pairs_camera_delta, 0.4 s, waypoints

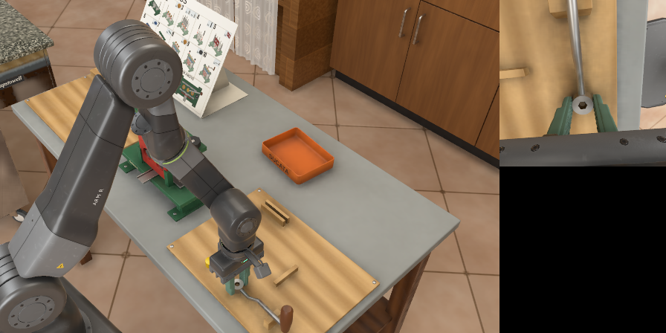R -28 257 1159, -1 73 68, -75 44 -49, 28. Base. Camera 994, 1 -73 -68

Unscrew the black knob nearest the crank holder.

position x=+0 y=-1 z=-1 grip=+18 | base forward=+0 left=+0 turn_left=+0.0
